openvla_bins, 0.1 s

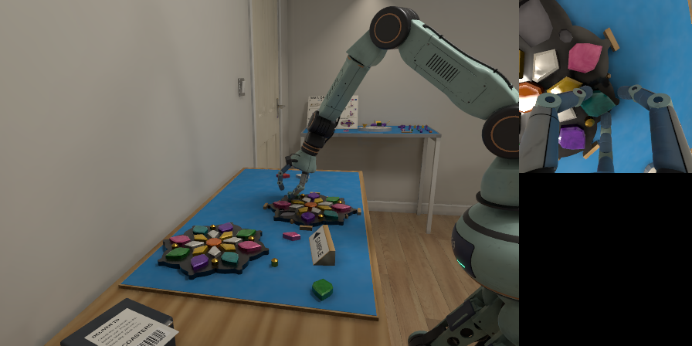R 108 61 1199, -38 87 31, -23 -42 88, 45, tips 0 -30 146, 25 14 146, -27 17 147. Base. Camera 433, -3 -96 -26

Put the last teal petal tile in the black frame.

128 128 128 126 129 129 74 128 128 128 128 128 128 128 128 128 128 128 128
